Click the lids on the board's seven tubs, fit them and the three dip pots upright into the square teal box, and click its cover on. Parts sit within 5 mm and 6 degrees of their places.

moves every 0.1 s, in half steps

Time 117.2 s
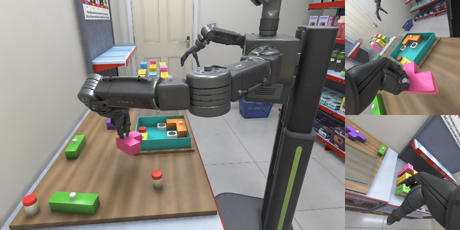C524 R526558575500600500404500528080t513490603i518589604m503590605r489590602l476588586e618530596 L459582407500600500478500403006t512471604i520452606m504452605r492465547l482465543e521532362

B497503490
B493507478
B489512466
B486515456
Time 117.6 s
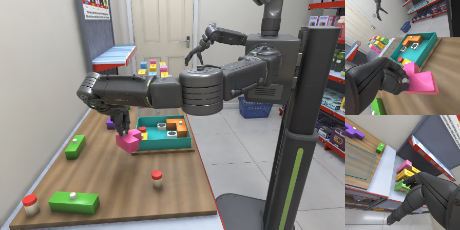C524 R535559576500600500406500533080t513490603i518589604m503590605r489590602l476588586e628530591 L458582413500600500472500404006t512471604i520452606m504452605r492465547l482465543e517532363

B483518447
B481521439
B479524432
B478526427
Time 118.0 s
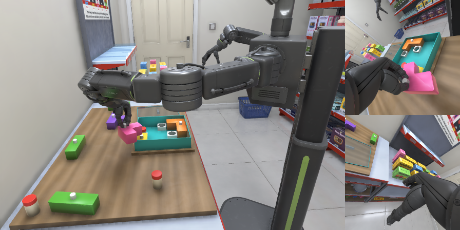C524 R561558575500600500413500550080t513490603i518589604m503590605r489590602l476588586e655530574 L456582429500600500455500411006t512471604i520452606m504452605r492465547l482465543e505532370

B477527423
B477527422
B477527423
B477526425
